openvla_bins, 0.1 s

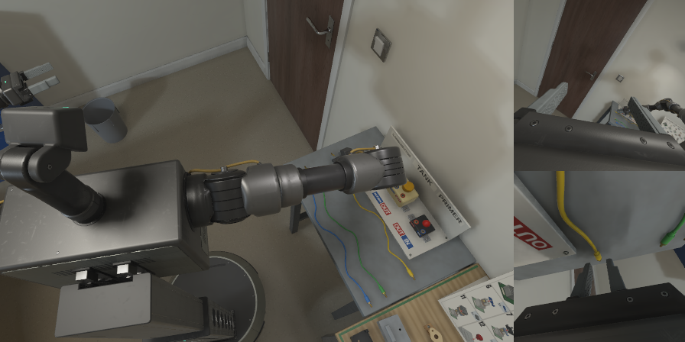R 316 -58 1304, -24 -20 95, -91 39 -14, 26. L -587 -277 939, 82 -50 29, 55 52 -65, 110. Base. Camera 1186, -7 -46 -89

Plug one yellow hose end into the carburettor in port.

128 130 132 128 128 128 61 128 128 128 128 128 128 255 128 128 128
